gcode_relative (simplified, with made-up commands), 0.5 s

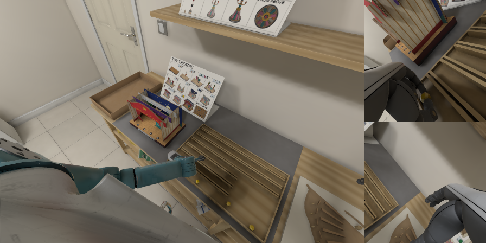R 395 -339 1074, 0 0 -100, 100 0 0, 96, tips 15 -12 123, 21 106 124, 4 106 125. L 377 218 762, 5 -2 -100, -37 -93 0, 5, tips 18 -32 106, 18 -60 108, 6 -44 68. Base. Head 28 49. Camera 102 37 1481, 58 31 -76, 47 -88 0

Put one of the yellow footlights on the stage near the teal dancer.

T2 G91 G1 X-0.1 Y0.0 Z16.9 A0.0 B0.0 C0.0 S0.9
T2 M100 (middle) 0.1 -0.6 -3.1
